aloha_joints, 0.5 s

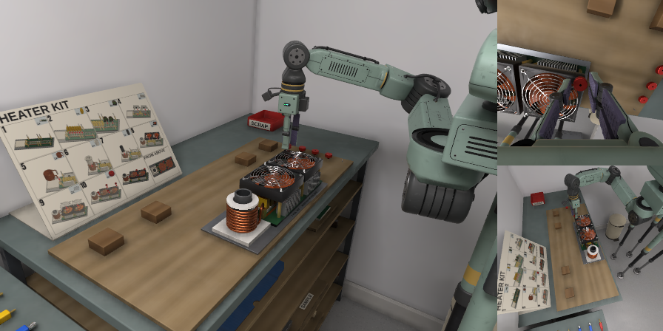R joints 78 105 -72 106 110 -102 -160, 645 -169 131, 0 0 -100, 22 -97 0, 30. Torso joints 617. Base. Camera 183 724 514, 50 -75 -42, -82 -57 4
[1.356, 1.834, -1.262, 1.849, 1.913, -1.782, -2.797, 0.25, 0.617, 0.000, 0.000, 0.000]

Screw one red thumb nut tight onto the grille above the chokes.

[1.360, 1.847, -1.272, 1.851, 1.921, -1.769, -2.658, 0.12, 0.617, 0.000, 0.000, 0.000]
